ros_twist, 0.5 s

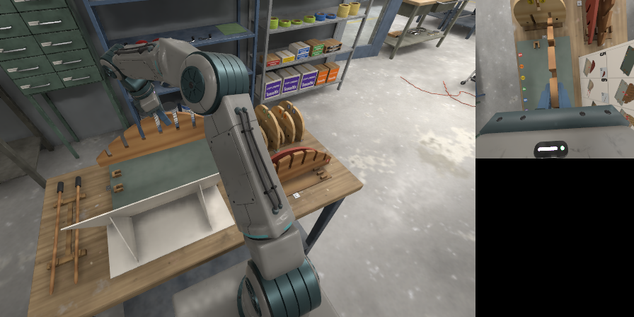R 648 92 1141, 1 -33 -94, -100 -1 0, 12. Base. Camera -4 118 1609, 62 -28 -74, -41 -91 0

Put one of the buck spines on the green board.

twist: {linear: {x: 0.002, y: 0.004, z: -0.141}, angular: {x: 0.00, y: 0.00, z: 0.00}}
gripper: {position: 0.000}
cmd_vel: {linear: {x: 0.000, y: 0.000}, angular: {z: 0.000}}
